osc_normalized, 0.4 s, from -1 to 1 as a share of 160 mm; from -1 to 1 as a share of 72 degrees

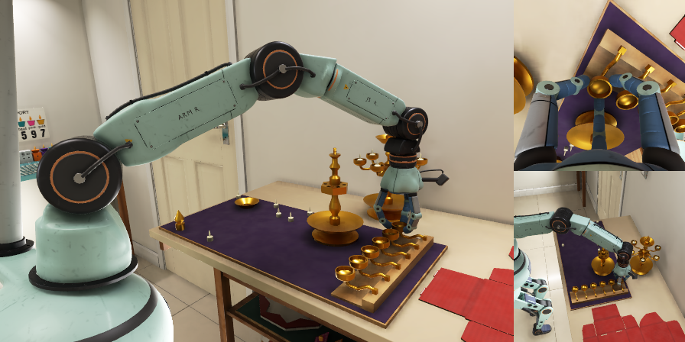R 541 -352 55, 0 0 -100, -100 9 0, 34, tips 0 -25 146, 22 12 146, -22 12 146. Base. Camera -299 -571 418, 76 60 -25, 60 -79 -6

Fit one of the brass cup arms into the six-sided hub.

[-0.023, 0.028, 0.231, -0.004, 0.003, 0.031, 0.73, 0.000, 0.000, 0.000, 0.000, 0.000, 0.000, 0.000, 0.000, 0.000, 0.000, 0.000, 0.000]
